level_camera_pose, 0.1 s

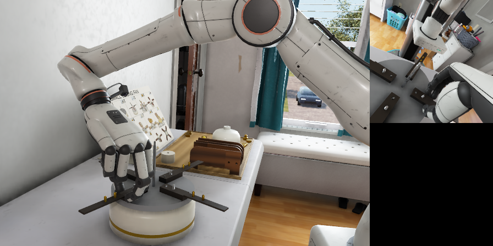R -113 316 676, 0 100 -1, 78 -1 -63, 24, tips 21 42 177, 34 87 178, 9 88 178, -14 61 80, -31 59 72. Base. Camera 432, 1 23 97, 100 -5 0
R472579419500600499578499437024t500500500i500500500m500500500r500500500l500500500 B500500500

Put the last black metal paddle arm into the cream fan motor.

R472579419500600499578499437033t500495500i500505500m500505500r500500504l501498503
